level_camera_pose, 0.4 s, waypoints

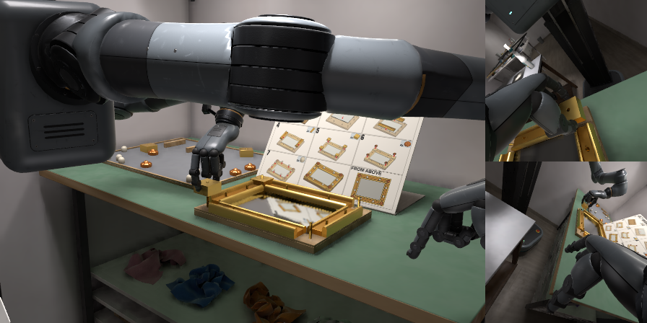R 293 289 591, -2 100 0, -62 -1 78, 71, tips 17 -13 122, 29 105 124, 6 43 75, -13 40 67. L -75 312 1030, -1 100 0, 49 1 87, 25, tips 16 -17 123, 26 -72 125, 6 -45 63, -14 -43 56. Base. Camera 393, 0 25 97, 100 -1 0
R573572398498600500438499578071t500500500i500500500m500500500r500500500 L481578507499600500549501587025t500500500i500500500m500500500r500500500 B500500500

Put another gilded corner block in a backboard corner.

R573572398498600500438499578070 L481579508499600500549500587010t503482497i498518495
